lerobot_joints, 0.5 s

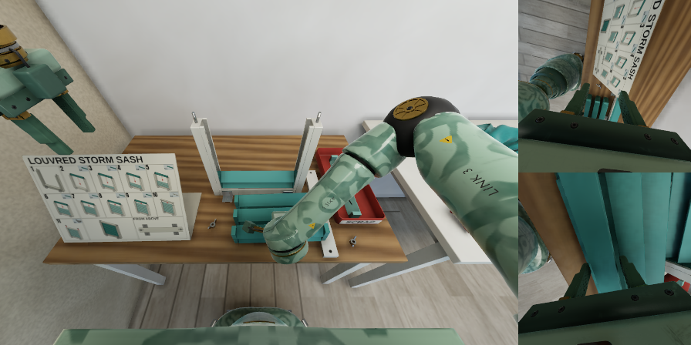R joints 101 5 -134 123 -160 86 19, 371 -64 785, 42 -6 -90, 91 2 42, 53. L joints 139 66 -107 112 -114 128 -90, 415 336 1122, 0 0 -100, 100 0 0, 53. Torso joints 289. Base. Head 0 50. Camera 163 0 1320, 64 0 -77, 0 -100 0
{"right_j1.pos": 100.9, "right_j2.pos": 5.2, "right_j3.pos": -134.2, "right_j4.pos": 122.6, "right_j5.pos": -160.1, "right_j6.pos": 85.6, "right_j7.pos": 19.5, "right_grip.pos": 48, "left_j1.pos": 139.4, "left_j2.pos": 66.2, "left_j3.pos": -107.4, "left_j4.pos": 111.8, "left_j5.pos": -113.7, "left_j6.pos": 128.0, "left_j7.pos": -90.2, "left_grip.pos": 48, "t1.pos": 289.2, "forward.pos": 0.0, "left.pos": 0.0, "turn_left.pos": 0.0, "pan.pos": -0.1, "tilt.pos": 50.0}

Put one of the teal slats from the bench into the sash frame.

{"right_j1.pos": 102.1, "right_j2.pos": 5.4, "right_j3.pos": -133.4, "right_j4.pos": 123.8, "right_j5.pos": -159.1, "right_j6.pos": 86.0, "right_j7.pos": 19.1, "right_grip.pos": 30, "left_j1.pos": 139.4, "left_j2.pos": 66.2, "left_j3.pos": -107.4, "left_j4.pos": 111.9, "left_j5.pos": -113.8, "left_j6.pos": 128.0, "left_j7.pos": -90.2, "left_grip.pos": 48, "t1.pos": 289.2, "forward.pos": 0.0, "left.pos": 0.1, "turn_left.pos": 0.0, "pan.pos": 0.0, "tilt.pos": 50.0}
